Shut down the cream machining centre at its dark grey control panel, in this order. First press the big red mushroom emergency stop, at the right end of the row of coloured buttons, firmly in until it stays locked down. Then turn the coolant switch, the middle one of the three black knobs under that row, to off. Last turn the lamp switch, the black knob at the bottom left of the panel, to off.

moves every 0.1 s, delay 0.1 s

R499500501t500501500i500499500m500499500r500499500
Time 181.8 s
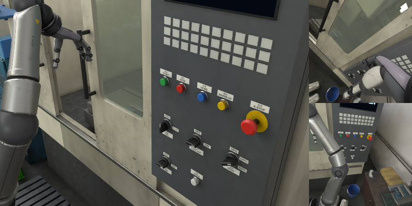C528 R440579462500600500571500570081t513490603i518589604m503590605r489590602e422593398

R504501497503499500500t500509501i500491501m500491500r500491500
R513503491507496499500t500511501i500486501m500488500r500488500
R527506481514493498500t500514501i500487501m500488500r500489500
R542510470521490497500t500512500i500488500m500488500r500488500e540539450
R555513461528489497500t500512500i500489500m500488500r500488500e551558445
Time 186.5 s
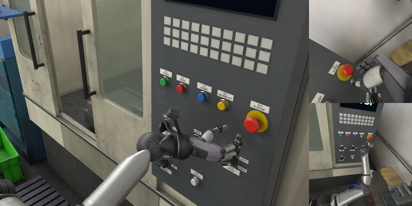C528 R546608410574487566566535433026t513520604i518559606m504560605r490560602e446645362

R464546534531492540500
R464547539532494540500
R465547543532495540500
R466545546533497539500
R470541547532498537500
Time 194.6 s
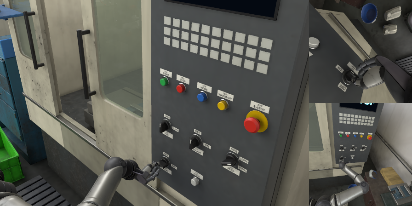C528 R503680465571500571495600505018t513524604i518555605m503555605r490555602e449648365

R506500508t499504500i500496500m500496500r500495500
R504499506t500504500i500496500m500495500r500495500
Rt500504500i500496500m500501500r500495500
R501499502t500501500i500495500m500501500r500495500
Rt501507498i500497499m500497499r500497500
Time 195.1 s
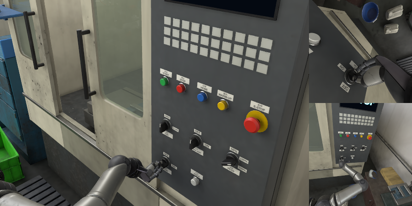C528 R505680467571500571495600505009t513529605i518550605m503551606r489547602e451645368

R500499501495500495500t503522491i499488495m501491497r500499500
R500499501486500487500t505534481i499480490m501488495
R500500501474500475500t506536477i498478488m501487494
R500500501463500464500t505536477i499477488m500487494r500499500
R500500500456500456500
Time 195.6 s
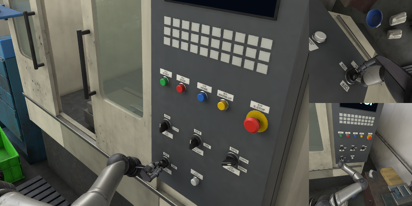C528 R506680468570500571507600493005t514532604i516549605m504549605r489544602e452643371

R500500500452501452500t503535478i498476487m500489495
R500500500450501450500m501490495
R500499500450500449500
R500499500451500450500
R500498500454500453500
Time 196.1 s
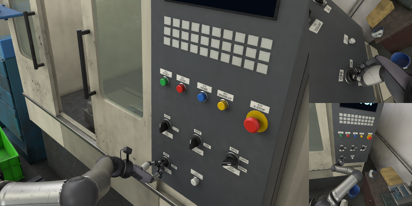C528 R505680468571501571559554440004t515532604i518549605m503548605r489544603e456634388

R500498500461500460500
R500498500470500470500
R500498500481500480500t502535478
R500498500490500489500
hold
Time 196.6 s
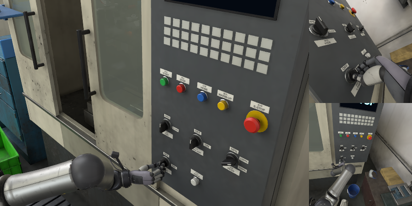C528 R506681468571501571570484430004t515532604i518549605m503548605r489544603e457632404

hold
hold
R499498500t500528486i498481492m501493497
R497498498t499510496i499493498m500498499
R493497494t500499500i499501500m500501500r500501500
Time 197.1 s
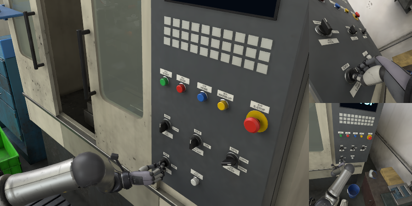C528 R506681468571501571569479431005t516531604i520550606m504547605r489544602e457632406

R486497488t499498500i499502500m500502500r500503500
R476498478t500498500i500503500m500503500r500504500
R469499470t500497500i500503500m500504500r500505500
R465499466t499488500i499511499m500512500r500512500
R464500466t498481500i499518499m500515500r500521500
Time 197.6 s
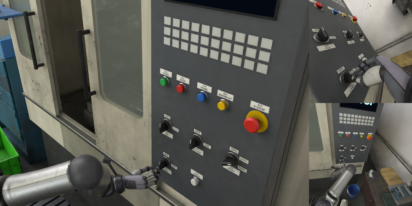C528 R499680460571501571569479431013t515527604i519554606m503552605r489549602e456631401

R468500471t498475500i499524500m500524500r500527500
R475499477t499475500i500523500m500527500r501524501
R484499486t499478499i500516500m500523500r501519499
Ri500509499r500512499
Ri500505499r500509499
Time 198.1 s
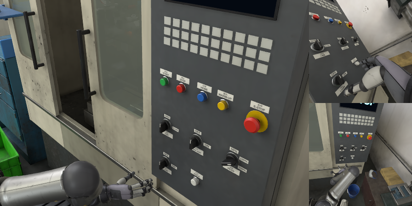C528 R488680450571501571569479431081t513492604i518586605m503587606r490583603e455629394

hold
hold
hold
hold
hold
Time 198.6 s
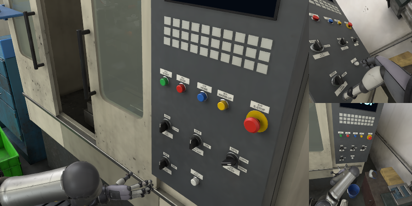C528 R488680450571500571569479431081t512489603i518589604m503589605r490590602e455630394

hold
hold
hold
hold
hold
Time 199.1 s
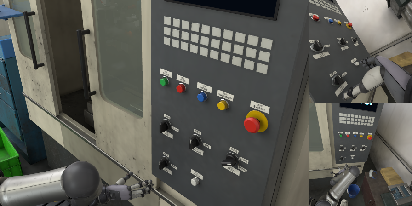C528 R488680450571500571569479431081t512489603i518589604m503589605r490590602e455630394

done
